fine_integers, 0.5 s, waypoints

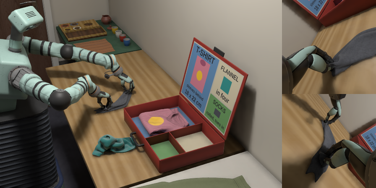R 487 -278 802, -1 1 -100, 100 5 0, 6, tips 13 33 102, 18 51 104, 5 52 104. L 658 -172 802, 0 0 -100, -85 53 0, 2, tips 9 -33 103, 18 -46 105, 3 -51 105. Base. Camera 43 -1921 1882, 32 80 -51, 92 -38 -2
48738,-27772,80231,-21548,-22762,-6,584,1316,3326,10174,1823,5133,10443,489,5205,10411,65751,-17217,80232,-15177,27488,36,225,931,-3332,10324,1787,-4584,10477,307,-5050,10520,0,0,0

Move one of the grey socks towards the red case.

47522,-27840,80232,-21545,-22750,6,4083,1283,1318,10480,1810,6570,10540,336,6602,10584,65750,-17219,80239,-15176,27488,34,3464,1292,-1566,10455,1761,-6262,10534,355,-6311,10528,0,3,0
